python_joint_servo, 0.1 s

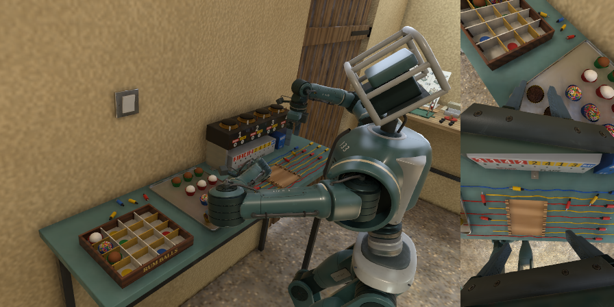R joints 96 72 -80 123 -79 103 -128, 357 -302 177, 0 -1 -100, 0 -100 1, 110. L joints 85 37 -101 123 39 -97 -66, 469 164 62, 61 28 -74, 43 -90 1, 43. Torso joints 375. Base. Camera 51 992 731, 36 -82 -45, -89 -45 10
right.servo_j([1.679, 1.260, -1.388, 2.143, -1.386, 1.800, -2.236])
right.gripper.move(0.110)
left.servo_j([1.477, 0.639, -1.771, 2.139, 0.689, -1.696, -1.144])
left.gripper.move(0.043)
torso.move(0.375)
base.move(0.000, 0.000, 0.000)

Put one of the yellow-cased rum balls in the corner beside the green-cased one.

left.servo_j([1.467, 0.637, -1.781, 2.134, 0.672, -1.683, -1.145])
left.gripper.move(0.050)
